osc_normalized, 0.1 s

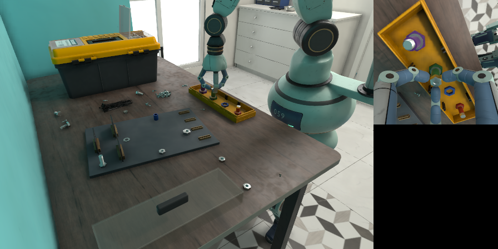R 247 -197 45, -1 1 -100, -48 88 1, 25, tips 0 -21 132, 18 10 133, -17 10 132. Base. Camera 835 505 453, -46 -71 -53, -83 55 -1

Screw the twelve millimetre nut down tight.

[0.000, 0.000, 0.000, 0.000, 0.000, -0.004, 0.67, 0.000, 0.015, 0.000, -0.010, -0.007, 0.001, 0.013, -0.006, -0.001, 0.000, 0.000, 0.000]
